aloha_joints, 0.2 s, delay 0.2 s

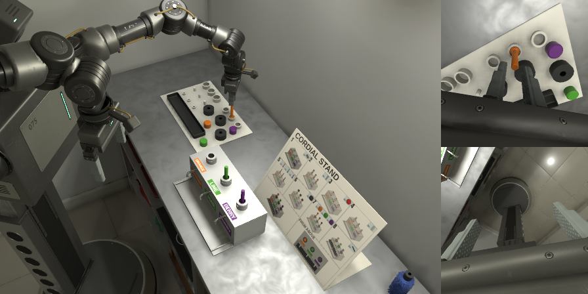R joints 162 17 -125 116 -49 57 -171, 380 -140 510, 0 0 -100, 0 -100 0, 110. L joints 97 55 -125 65 -65 16 101, 526 592 112, 0 0 -100, -2 -100 0, 24. Torso joints 846. Base. Camera 752 -681 1171, -15 68 -72, 98 21 0
[1.695, 0.968, -2.186, 1.134, -1.131, 0.271, 1.761, 0.22, 2.832, 0.294, -2.187, 2.029, -0.849, 0.995, -2.983, 1.00, 0.846, 0.000, 0.000, 0.000]

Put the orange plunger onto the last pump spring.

[1.581, 0.956, -2.115, 1.081, -1.093, 0.244, 1.740, 0.22, 2.832, 0.295, -2.187, 2.030, -0.849, 0.996, -2.984, 1.00, 0.846, 0.000, 0.000, 0.000]
